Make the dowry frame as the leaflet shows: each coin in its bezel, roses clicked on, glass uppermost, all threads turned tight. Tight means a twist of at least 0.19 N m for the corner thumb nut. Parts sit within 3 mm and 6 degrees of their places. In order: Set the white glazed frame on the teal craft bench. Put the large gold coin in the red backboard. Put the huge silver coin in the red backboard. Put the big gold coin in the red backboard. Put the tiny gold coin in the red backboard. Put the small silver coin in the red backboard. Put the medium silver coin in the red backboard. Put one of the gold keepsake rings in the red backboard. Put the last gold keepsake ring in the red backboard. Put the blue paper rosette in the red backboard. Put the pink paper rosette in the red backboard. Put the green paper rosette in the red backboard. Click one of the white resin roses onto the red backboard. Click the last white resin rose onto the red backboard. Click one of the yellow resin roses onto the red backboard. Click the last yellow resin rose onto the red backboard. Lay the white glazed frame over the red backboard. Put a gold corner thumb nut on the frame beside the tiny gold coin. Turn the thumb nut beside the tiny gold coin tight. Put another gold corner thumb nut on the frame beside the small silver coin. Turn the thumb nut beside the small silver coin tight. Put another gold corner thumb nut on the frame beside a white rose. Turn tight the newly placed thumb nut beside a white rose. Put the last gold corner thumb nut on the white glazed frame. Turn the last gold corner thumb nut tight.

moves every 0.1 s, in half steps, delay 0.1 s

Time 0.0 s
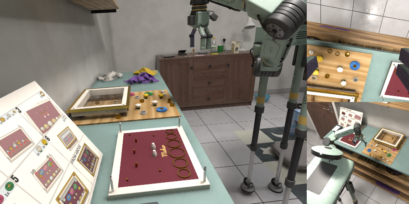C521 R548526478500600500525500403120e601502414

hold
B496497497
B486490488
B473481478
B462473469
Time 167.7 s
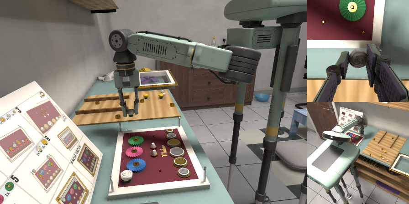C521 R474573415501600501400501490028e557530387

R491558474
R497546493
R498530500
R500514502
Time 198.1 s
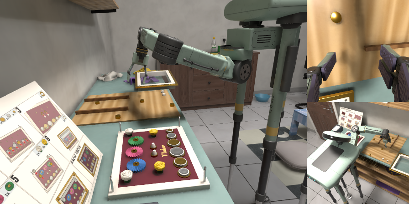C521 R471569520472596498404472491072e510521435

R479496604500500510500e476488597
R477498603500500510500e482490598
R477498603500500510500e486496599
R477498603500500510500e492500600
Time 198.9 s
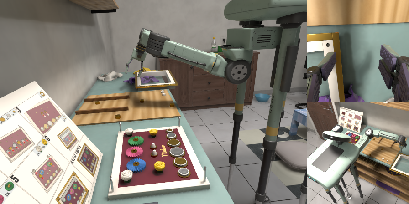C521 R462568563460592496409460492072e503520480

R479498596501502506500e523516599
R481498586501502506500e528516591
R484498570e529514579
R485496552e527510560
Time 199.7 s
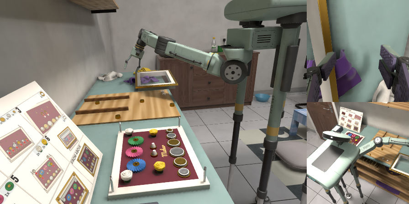C521 R456567596455589496411455492072e513525514

hold
B498500500
B491500500
B480499500
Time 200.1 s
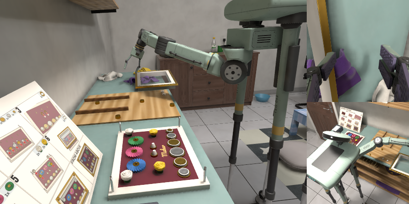C521 R456567596455589496411455492072e513525514

B468499500
B456498500
B448498500
B442498500
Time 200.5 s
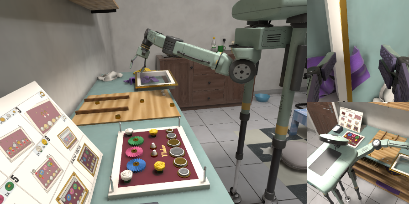C521 R465567598455589496411455492072e526525516

B436498500
B435498500
B437498500
B438498500
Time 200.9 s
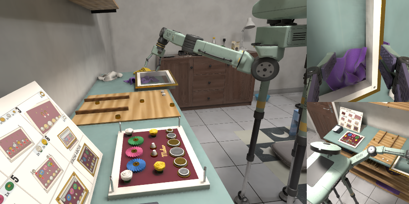C521 R495567602455589496411454492072e552525520

B443498500
B450498500
B458499500
B469499500
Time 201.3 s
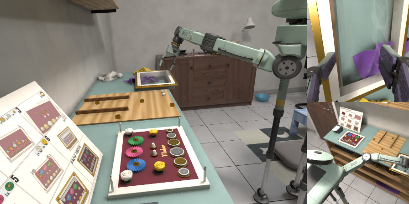C521 R520567605455589496411455492072e577525523

B480499500
hold
hold
hold
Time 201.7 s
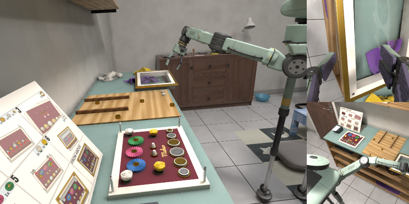C521 R530567606455589496411454492072e587525524

hold
hold
hold
hold
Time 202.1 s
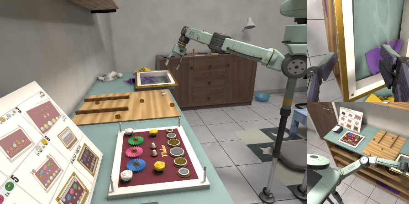C521 R529567606455589496411455492072e586525524

R503510496501500506500
R505520495502500513500
R506528491502498521500
R508528491500498529500
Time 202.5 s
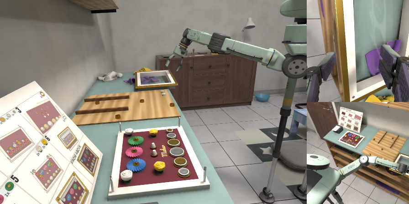C521 R529570605449586497415449491072e585525521

R510528492502500531500
R508530491502500531500
R506530491502498531500e496498489
R509530494502498531500e500496498
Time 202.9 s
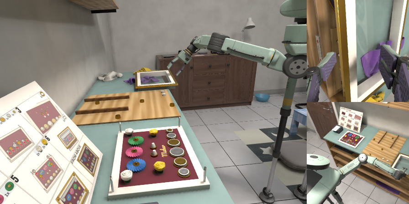C521 R531576603430572497429430490072e582525516

R510528492503500527500
R508532491501500527500
R499536494498498528500
R494534501498496532496
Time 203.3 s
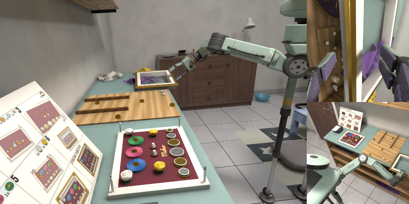C521 R533583602416555497446417489072e581526515

R489528502497496536500
R484522501496496538491e514524540
R482516498496496538500
R484512501497498536494
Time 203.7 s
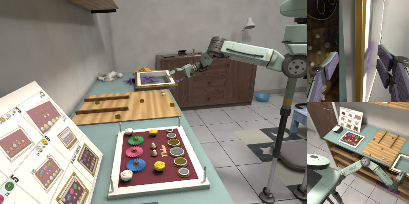C521 R530589602405531494470405489062e583532522

R486510499496498532500
R486508499496498530497
R488506500499498526500
R490506500498498520500
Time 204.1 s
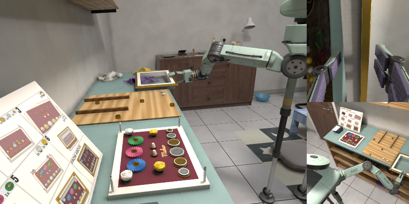C521 R527591602401507492494401491056e586539529

hold
R500500500499500504500
hold
R500502500500500500460
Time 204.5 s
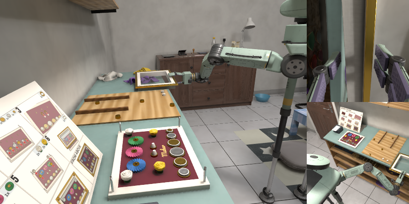C521 R526591602400500491501400492056e587542531

R500502500500500498460
R500500500500500500460
R500498500500500500460
R500500500500500500460
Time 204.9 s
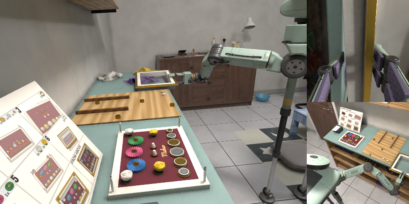C521 R526591602400500491501400492042e587542531

R500500500500500500462
hold
hold
hold
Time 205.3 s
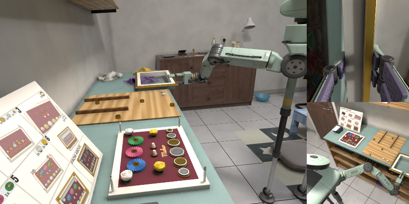C521 R526591602400500491501400492036e587542531

hold
R500492500
R500482500e502484500
R500466500496500501500e504470499
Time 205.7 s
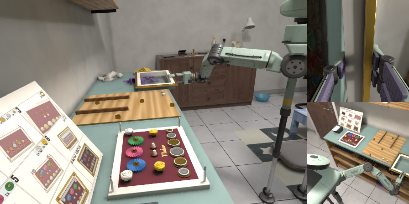C521 R526591602400500491500400492035e587542531

R500452500493500503500
R499442496493500507500
R500440492492500509500
R501438486494500509500
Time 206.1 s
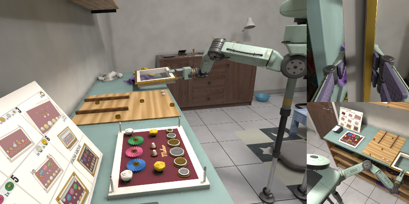C521 R526581601400502492499400497035e587535529

R499442475494498509500e488478471
R498448459
R497460446
R498470430e474484436
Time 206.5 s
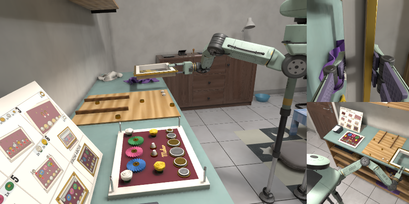C521 R526570595400500492500400500035e584528522

R496480418
R496492411
R496494411
R498498410
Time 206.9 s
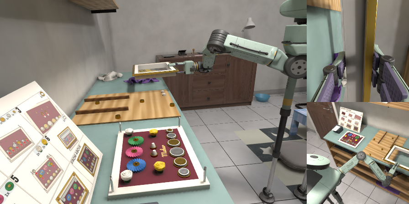C521 R525567577400500492500400500035e579523506

R496496411e485500425
R496496411e488500426
R496498411e490504420
R497496412e494506419
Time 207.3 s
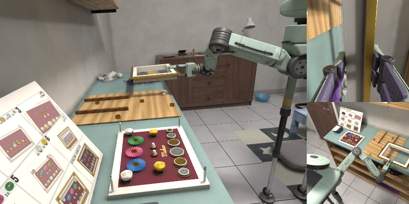C521 R524567558400500492500400500035e576520489

R497498412e498508418
R496498409e501514413
R496498411e507514416
R496498409e511520404
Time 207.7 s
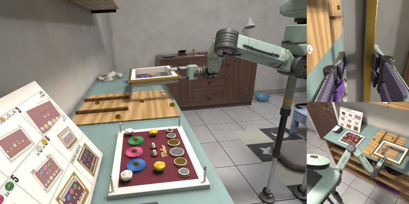C521 R524568542400500492500400500035e576521469

R497496414e517516414
R497496412e523524407
R497494414
R497498412e536518413
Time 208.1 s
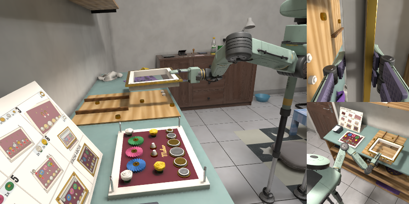C521 R523568520400500492500400500035e581524448

R497494414e542520415
R497496412e548506422
R496496409e557508422
R497496412500496508500e559518422
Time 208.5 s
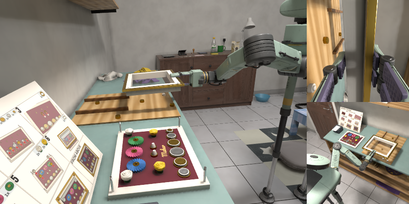C521 R522568501400500492500400500035e591526428

R498496410
R497496412500496508500
R497496414e575514434
R497496412e581518435
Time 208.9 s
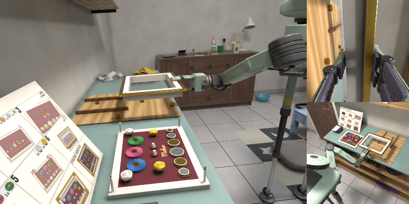C521 R522568481400498492502400500035e606526412

R497496412e575504450
R497494412e569492461
R497496414e566492466
R497496414e568502469
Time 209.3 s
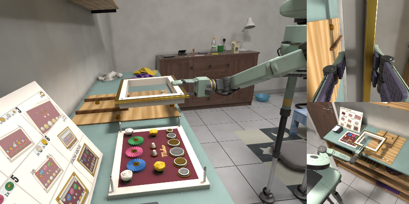C521 R521568462400498492502400500035e624526401

R499498416e573532464
R498496420e570536465
R498494430e553522478
R499496445e538514485
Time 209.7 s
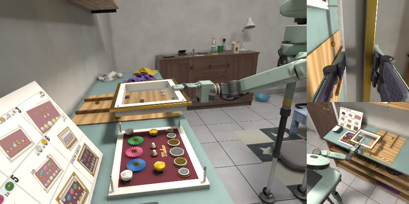C521 R520568444400498492502400500035e640528395

R499496455e529512488
R500494471e518512491
R500496480e514512493
R500496492e507512493
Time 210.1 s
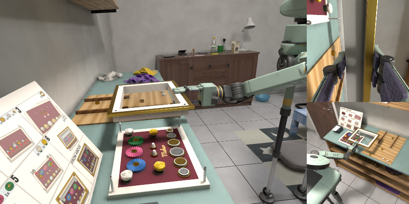C521 R520568436400498491502400500035e647528394

Re507512495
Re505514497
Re505512497
Re505512497
Re505512497
